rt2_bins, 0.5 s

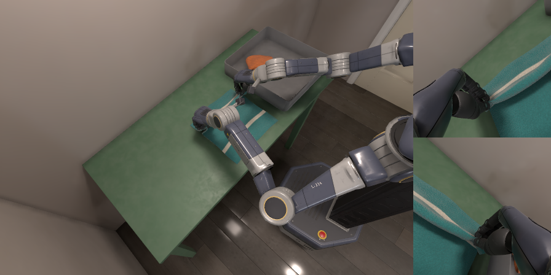R 602 12 895, 8 -1 -100, 99 -7 8, 0, tips 17 40 125, 21 54 127, 5 51 126, -12 47 122, -28 48 109. L 630 229 895, 8 -2 -100, -97 21 -8, 0, tips 15 -38 125, 21 -52 126, 4 -52 126, -13 -47 122, -28 -49 110. Base. Camera 279 608 1707, 34 -35 -87, -81 -58 -8

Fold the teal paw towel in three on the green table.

0 50 140 120 127 118 128 255 128 128 128 128 128 128 128 128 128 128 128 128 128 128 128 50 140 120 126 119 127 255 128 128 128 128 128 128 128 128 128 128 128 128 128 128 128 128 128 128
